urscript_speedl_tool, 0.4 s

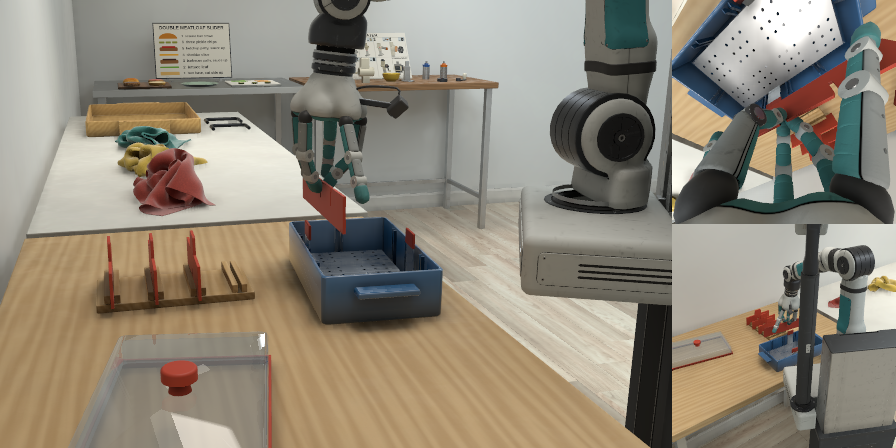R -20 227 1083, -11 99 -3, -97 -11 -23, 0, tips 0 -8 145, 100 -33 140, 6 6 147, -5 5 148, -89 -29 145. Base. Camera 1262, 0 26 97, 100 0 0

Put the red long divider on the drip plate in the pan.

speedl(in_tool([0.023, -0.121, 0.004, -0.02, -0.01, 0.05]), a=5)
rq_move(235)
set_thumb([0.000, 0.000, 0.000])
set_index([0.000, 0.000, 0.000])
set_middle([0.000, 0.000, 0.000])
set_ring([0.000, 0.000, 0.000])
set_little([0.000, 0.000, 0.000])
set_base([0.000, 0.000, 0.000])
